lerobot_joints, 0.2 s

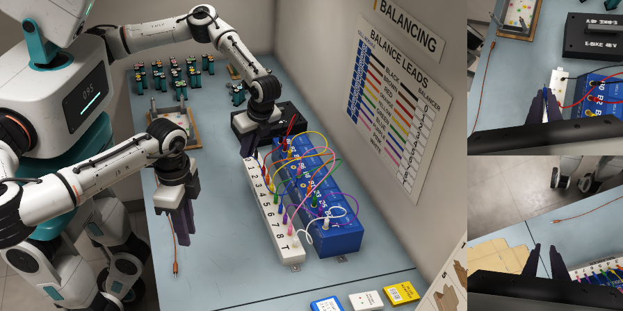R joints 112 48 -101 106 101 -88 57, 460 -220 193, 9 0 -100, 0 100 0, 24. L joints 104 22 -114 73 110 -93 4, 500 191 113, -22 19 -96, 67 74 0, 11. Torso joints 356. Base. Camera 730 -879 982, -19 75 -63, 97 25 0
{"right_j1.pos": 112.2, "right_j2.pos": 48.4, "right_j3.pos": -101.5, "right_j4.pos": 106.4, "right_j5.pos": 101.2, "right_j6.pos": -88.1, "right_j7.pos": 56.7, "right_grip.pos": 19, "left_j1.pos": 104.0, "left_j2.pos": 21.8, "left_j3.pos": -113.9, "left_j4.pos": 72.7, "left_j5.pos": 109.7, "left_j6.pos": -93.4, "left_j7.pos": 3.6, "left_grip.pos": 8, "t1.pos": 355.9, "forward.pos": 0.0, "left.pos": 0.0, "turn_left.pos": 0.0}

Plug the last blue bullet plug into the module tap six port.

{"right_j1.pos": 112.2, "right_j2.pos": 48.4, "right_j3.pos": -101.5, "right_j4.pos": 106.5, "right_j5.pos": 101.2, "right_j6.pos": -88.2, "right_j7.pos": 56.7, "right_grip.pos": 19, "left_j1.pos": 108.2, "left_j2.pos": 29.2, "left_j3.pos": -113.1, "left_j4.pos": 80.2, "left_j5.pos": 110.3, "left_j6.pos": -84.7, "left_j7.pos": 16.5, "left_grip.pos": 0, "t1.pos": 355.5, "forward.pos": 0.0, "left.pos": 0.0, "turn_left.pos": 0.0}
